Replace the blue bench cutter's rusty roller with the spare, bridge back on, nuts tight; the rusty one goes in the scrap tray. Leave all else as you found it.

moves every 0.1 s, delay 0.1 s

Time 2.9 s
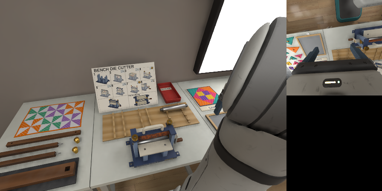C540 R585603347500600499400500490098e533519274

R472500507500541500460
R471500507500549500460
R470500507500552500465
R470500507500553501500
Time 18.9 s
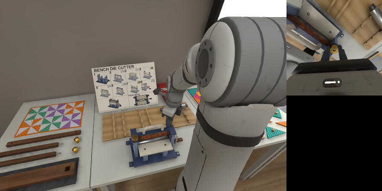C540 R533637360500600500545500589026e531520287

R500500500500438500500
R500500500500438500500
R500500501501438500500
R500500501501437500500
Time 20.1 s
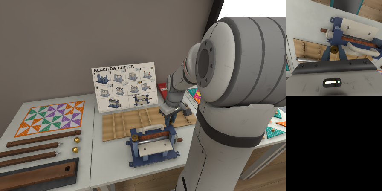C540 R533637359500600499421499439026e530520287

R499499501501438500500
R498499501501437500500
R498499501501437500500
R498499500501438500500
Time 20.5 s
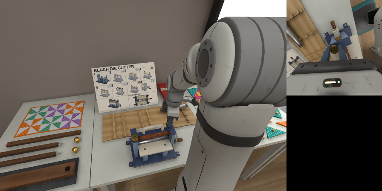C540 R533637359500600499498499400026e530520287

R498499500501438500500
R498499500501439500500
R499499500500447500500
R499499500500461500510
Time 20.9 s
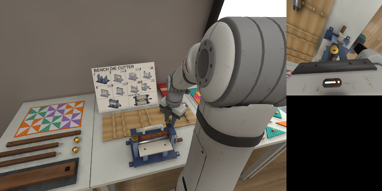C540 R533637359500600500583500444026e530520287

R499499500500491501509
R499500500500522501500
R499500499500545500500
R500500499500557500500
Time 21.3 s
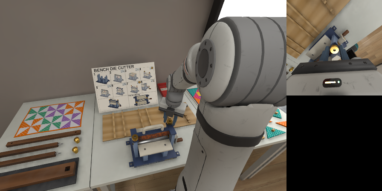C540 R533637360499600500587500451036e531520287

R500499500500562500500
R500500500500562500500
R500500500500562500500
R500500500500562500500
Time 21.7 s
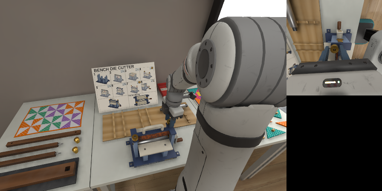C540 R533637359500600500509500400035e531520287

R500500500500563500500
R500500500500563501500
R500500500500562501500
R500499500500562500500
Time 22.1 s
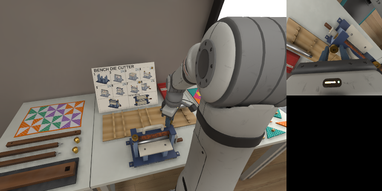C540 R533637359500600500427500431035e531520287

R500500500499562500500
R500500500500562501500
R500500500500563501500
R500499500500563500500
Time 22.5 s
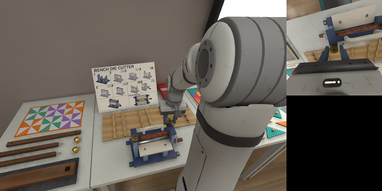C540 R533637359500600500401500514035e531520287

R500500500499562500500
R500500500500562500500
R500500500500562500500
R500500499500562500500
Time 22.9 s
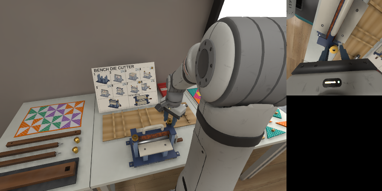C540 R533637359500600500449500586035e531520287

R500500500500562501500
R500500500500563501500
R500499500500563500500
R500500500500561500465
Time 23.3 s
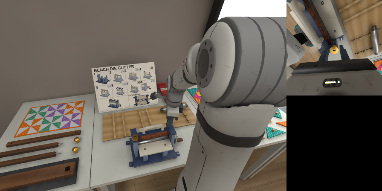C540 R533637359499600500536501593035e531520287

R500500500500552500500
R500500500500541500500
R500500500500524500500
hold
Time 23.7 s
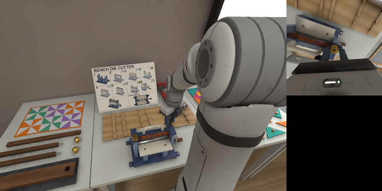C540 R533637360500600500587500549027e531520287

hold
hold
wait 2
R500500500500485500500
R500500500500468500500
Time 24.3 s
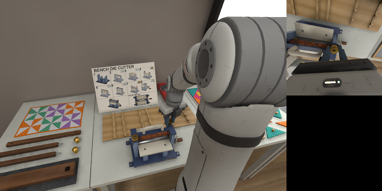C540 R533637360500600500589500546026e531520287

R500500500500453500500
R500500500500443500500
R500500500500439500500
R500499500500438500500
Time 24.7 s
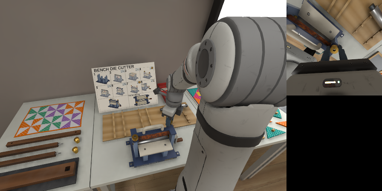C540 R533637359500600499535501594026e531520287

R500499500501438500500
R500499500501437500500
R500500501501437500500
R500500501501438499500
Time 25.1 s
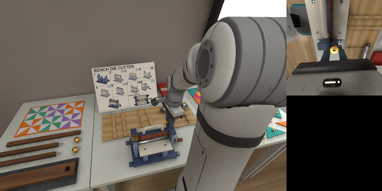C540 R533637359499600499449500586026e531520287

R500500501501438499500
R500499501500437500500
R500499501500437500500
R499499501501438500500
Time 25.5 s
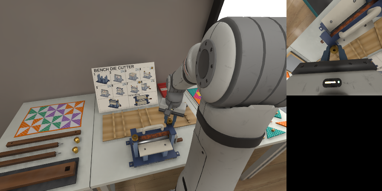C540 R533637359500600499401500513026e531520287

R499499501501438500500
R499499501500438500500
R499499501500438500500
R499499501501437500500
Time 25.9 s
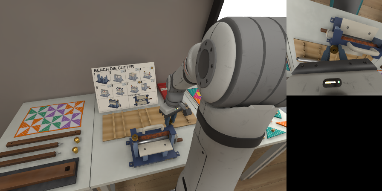C540 R533637359500600499428499431026e530520287

R499499501501437500500
R498499501500438500500
R498499501500438500500
R498499500501438500500
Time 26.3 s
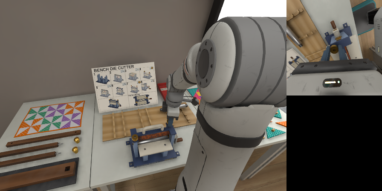C540 R533636359500600499509499400026e530520287

R498499500501437500500
R499499500500439500500
R499499500500447500500
R499499500500461500510
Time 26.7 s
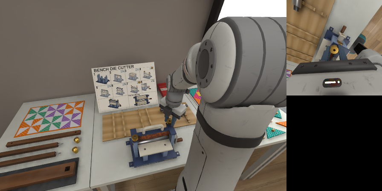C540 R533636360500600500583500444026e531520287

R499499500500492500509
R499500500500522501500
R500500499500545501500
R500500499500557500500
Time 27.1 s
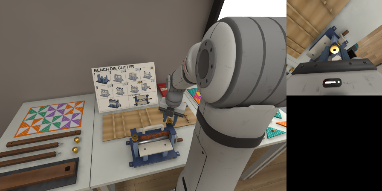C540 R533636360500600500587500450035e531520287

R500500500500561500500
R500500500500562500500
R500500500499562500500
R500500500500562500500
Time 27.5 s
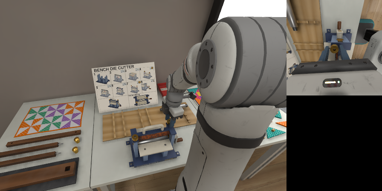C540 R533636359500600500509500400035e531520286

R500500500500562500500
R500500500500563501500
R500499500500563501500
R500500500500562500500
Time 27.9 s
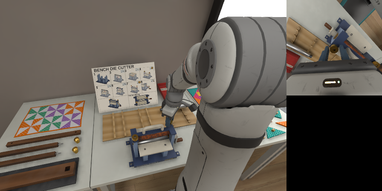C540 R533636359500600500436500423035e531520287

R500500500500562500500
R500500500500562501500
R500500500500562501500
R500499500499563500500
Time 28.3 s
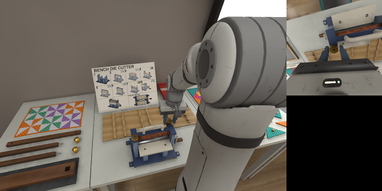C540 R533636359500600500400500502035e531520286

R500500500499563500500
R500500500500562500500
R500500499500562500500
R500499500500562501500
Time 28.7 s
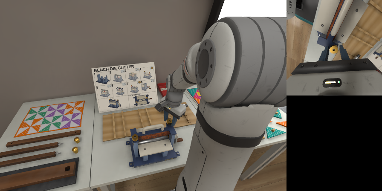C540 R533636359500600499440500580035e531520287

R500500500500562501500
R500500500500562500500
R500500500500563500500
R500500500500561500465
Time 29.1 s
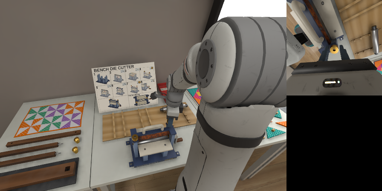C540 R533636359500600500536501593035e531520287

R500500500500553500500
R500499500500538500500
R500499500500508500500
R500500499500478500500
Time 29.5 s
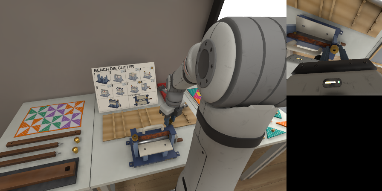C540 R533636360500600500585500552027e531520286

R500500499500455500500
R500500499500444500500
R500500500500439500500
R500500500500438499500
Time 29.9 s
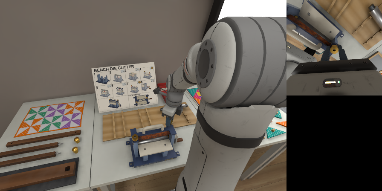C540 R533636359499600500546500589027e531520286

R500500500500437499500
R500500500500437500500
R500500501500438500500
R500500501501438500500
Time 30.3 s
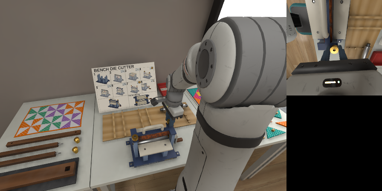C540 R533636359500600499449500586027e531520287

R500500501501438500500
R500500501500437500500
R500500501500437500500
R500500501501438500500
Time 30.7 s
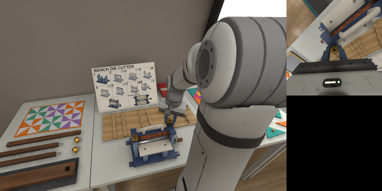C540 R533636359500600499403500524027e531520287

R499500501501438500500
R499500501501438500500
R499499501500438500500
R499499501500438500500
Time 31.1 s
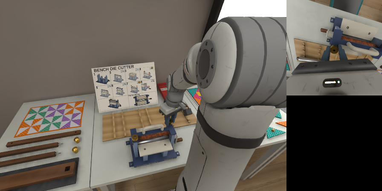C540 R533636359500600500428500431027e530520286

R498499501501437500500
R498499501501437500500
R498499501500438500500
R498498500500438500500
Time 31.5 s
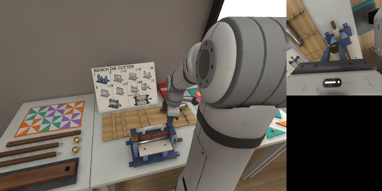C540 R533636359500600500510500400027e530520287

R499498500500438500500
R499498500501439501500
R499498500500447501500
R499498500500459500500
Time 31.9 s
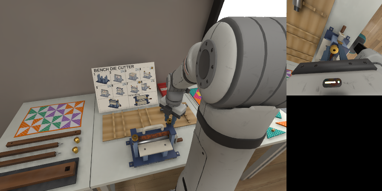C540 R533636359500600500577500436027e531520286

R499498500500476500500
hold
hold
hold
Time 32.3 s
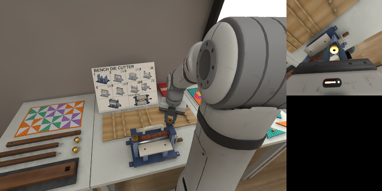C540 R533635360500600500596500470027e531520286

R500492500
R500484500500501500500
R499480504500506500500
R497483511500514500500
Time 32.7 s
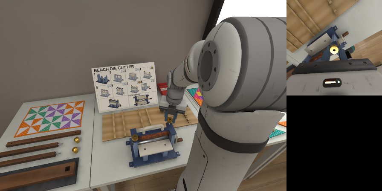C540 R533631360500600500595500469027e531520283

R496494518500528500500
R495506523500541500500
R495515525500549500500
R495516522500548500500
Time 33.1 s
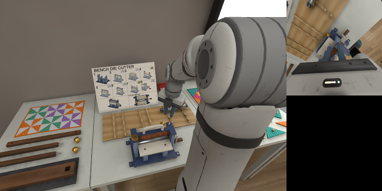C540 R532629366500600500577500437016e530521288

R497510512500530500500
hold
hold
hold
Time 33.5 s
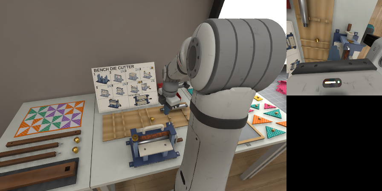C540 R530633372500600500542500409000e530522296

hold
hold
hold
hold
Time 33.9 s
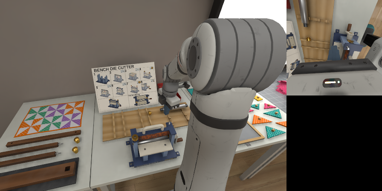C540 R531633372500600500543500410000e530522295

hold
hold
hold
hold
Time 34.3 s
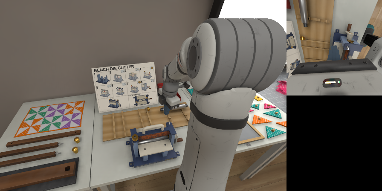C540 R531633372500600500543500410000e530522295

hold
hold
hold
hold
